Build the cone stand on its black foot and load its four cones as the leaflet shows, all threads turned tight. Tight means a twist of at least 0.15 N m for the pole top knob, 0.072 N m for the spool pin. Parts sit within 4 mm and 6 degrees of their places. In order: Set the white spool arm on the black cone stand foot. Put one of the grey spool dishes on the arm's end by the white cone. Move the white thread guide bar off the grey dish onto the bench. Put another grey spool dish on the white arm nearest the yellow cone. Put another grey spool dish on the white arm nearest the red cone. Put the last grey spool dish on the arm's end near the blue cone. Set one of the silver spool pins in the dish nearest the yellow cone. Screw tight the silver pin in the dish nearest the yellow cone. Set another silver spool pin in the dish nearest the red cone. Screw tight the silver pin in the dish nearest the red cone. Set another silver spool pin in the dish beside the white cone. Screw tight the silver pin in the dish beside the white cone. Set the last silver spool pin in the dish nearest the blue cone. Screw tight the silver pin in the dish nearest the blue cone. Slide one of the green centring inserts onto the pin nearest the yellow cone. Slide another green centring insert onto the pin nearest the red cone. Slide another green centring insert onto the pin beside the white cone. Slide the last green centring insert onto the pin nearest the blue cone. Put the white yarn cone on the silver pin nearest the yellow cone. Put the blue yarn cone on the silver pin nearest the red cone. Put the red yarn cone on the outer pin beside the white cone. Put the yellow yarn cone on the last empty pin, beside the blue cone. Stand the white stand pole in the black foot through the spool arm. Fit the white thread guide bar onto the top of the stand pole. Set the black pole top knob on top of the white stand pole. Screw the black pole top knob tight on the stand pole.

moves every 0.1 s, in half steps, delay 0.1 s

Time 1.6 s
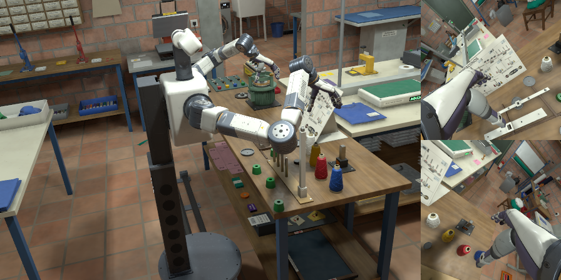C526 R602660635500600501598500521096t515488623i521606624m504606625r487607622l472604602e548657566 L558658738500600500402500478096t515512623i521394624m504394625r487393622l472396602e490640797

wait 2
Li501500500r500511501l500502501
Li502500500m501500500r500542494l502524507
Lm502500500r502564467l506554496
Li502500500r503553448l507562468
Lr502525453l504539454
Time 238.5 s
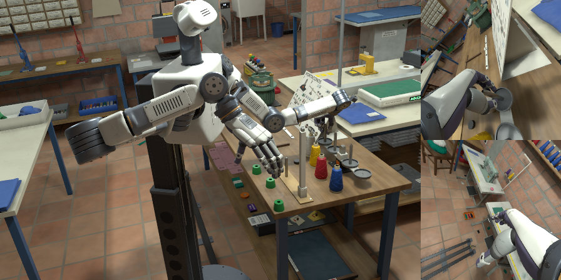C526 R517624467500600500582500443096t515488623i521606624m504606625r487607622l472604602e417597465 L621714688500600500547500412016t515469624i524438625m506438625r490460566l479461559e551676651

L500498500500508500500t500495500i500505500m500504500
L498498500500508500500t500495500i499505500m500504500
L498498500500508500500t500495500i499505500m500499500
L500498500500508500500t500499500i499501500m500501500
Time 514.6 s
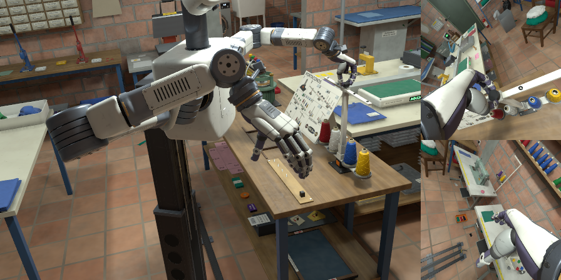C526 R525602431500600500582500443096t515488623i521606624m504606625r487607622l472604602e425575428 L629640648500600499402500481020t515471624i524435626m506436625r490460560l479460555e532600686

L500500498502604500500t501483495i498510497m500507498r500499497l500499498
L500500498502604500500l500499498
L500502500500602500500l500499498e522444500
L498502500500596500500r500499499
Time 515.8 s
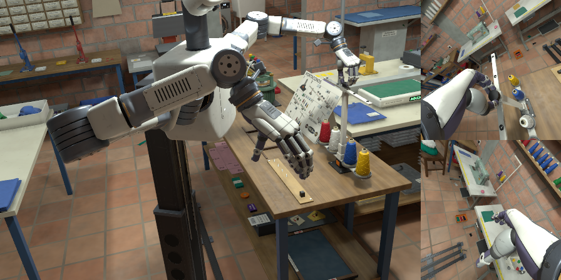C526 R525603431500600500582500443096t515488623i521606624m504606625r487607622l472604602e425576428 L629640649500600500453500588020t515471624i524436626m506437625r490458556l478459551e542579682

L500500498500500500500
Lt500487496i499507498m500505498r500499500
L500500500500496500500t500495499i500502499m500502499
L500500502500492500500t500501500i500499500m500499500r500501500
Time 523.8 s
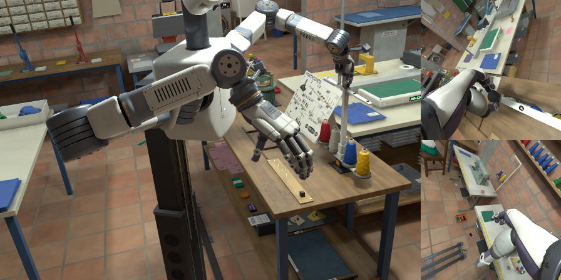C526 R525603431500600500582500443096t515488623i521606624m504606625r487607622l472604602e425575428 L629641648500600500447500415032t515477624i524429625m507430625r490460566l478461560e551568674

L500500498500504500500t500495500i500504500m500504500
L500502500500506500500
L498502502500508500500i500504500m500504500
L498500502500510500500t500496500i500505500m500504500
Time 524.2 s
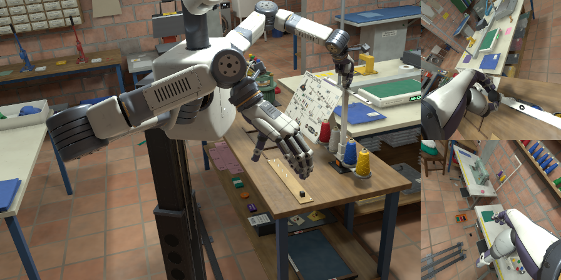C526 R525603430500600500582500443096t515488623i521606624m504606625r487607622l472604602e425575428 L629641648500600500445500417025t515473624i524433625m507433625r490460566l478461560e550569675

L498500502500510500500t500501500m500499500
L498502502500510500500i500505500m500499500
L498502500500516500500t500495499i499501500m500502500
L500502500500528500500t501487497i499503499m500506499r500500498l501499498
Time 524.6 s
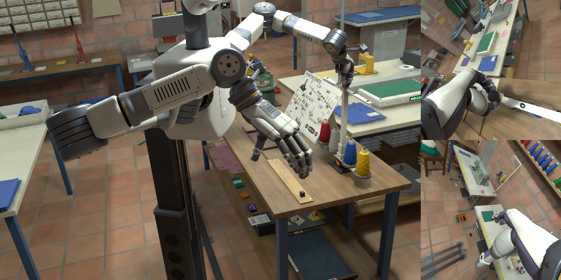C526 R525603431500600500582500443096t515488623i521606624m504606625r487607622l472604602e425575428 L629641649500600500440500420025t515474625i524436626m507433625r490460566l478461560e549571677

L500502500500558500500i499502499r500500497
L498502502500586500500t500490498i499504499l501500497
L498502502500602500500t499490497i499506498m499505498r500500497l501500497
L498500502498604498500t499488497i499507498m499506498r500500497e435638524
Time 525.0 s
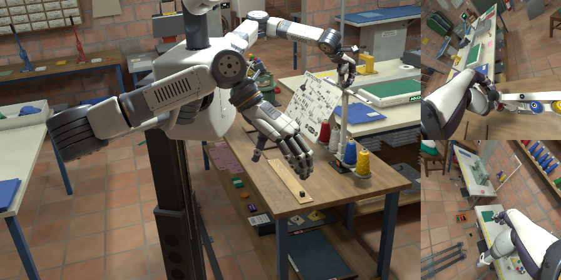C526 R525603430500600500582500443096t515488623i521606624m504606625r487607622l472604602e425575428 L629641649499600500412499453021t516471624i524435626m507435625r490460563l479461557e536589685

L500502502500604498500t499486496i499508498m499507497r500500497l500500498
L500502502500604498500t499484495m500507497r500500497l500500498
L502500500500604500500l500500498
L502500500500604500500r500499497l500499498
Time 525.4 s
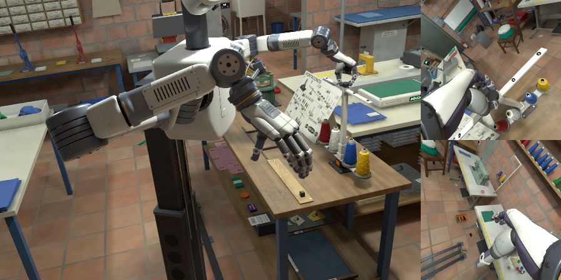C526 R525603430500600500582500443096t515488623i521606624m504606625r487607622l472604602e425575428 L629641649500600500402500520020t516471624i523436625m506435625r490460560l479461554e530603686

L500502500500602500500i499508497l500499498
L498502502500594500500
L499500504500586500500r500499498l500499499e555374479
L500498502500564498500
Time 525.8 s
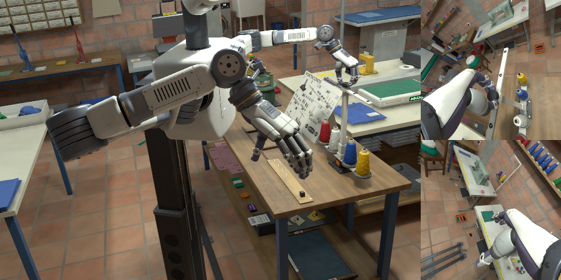C526 R525603431500600500582500443096t515488623i521606624m504606625r487607622l472604602e425575428 L629641649499600500435500576020t515471624i524436625m506435625r490459558l479460552e537587685

L502498498500536498500
Lr499498499l500499499
hold
hold
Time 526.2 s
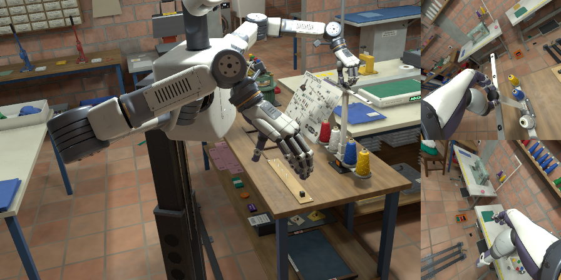C526 R525603430500600500582500443096t515488623i521606624m504606625r487607622l472604602e425576428 L629641649500600500453501588020t515471624i524436625m506435625r490458556l478458551e541580683

hold
hold
Lt498485495
L498498500
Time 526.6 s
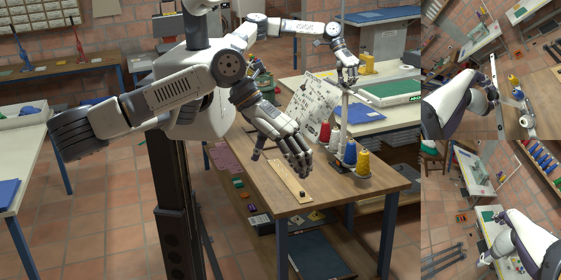C526 R525603430500600500582500443096t515488623i521606624m504606625r487607622l472604602e425576428 L629641649500600500453500588020t515471624i524436625m506435625r490457556l478458551e541580683

L498498500
hold
hold
hold
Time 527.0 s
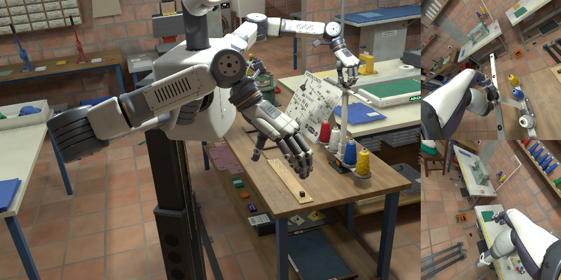C526 R525603431500600500582500443096t515488623i521606624m504606625r487607622l472604602e425576428 L629641649500600500453500588020t514471624i524436625m506434625r490457556l478458551e541581683

L500498500500496500500t500492498i500503499m500504499
L500498500500492500500t501500500i500500501m500501500
L498498500500484502500t500502500i500498500m500498500
L498500502500474502500t500504500i500496500m500496500
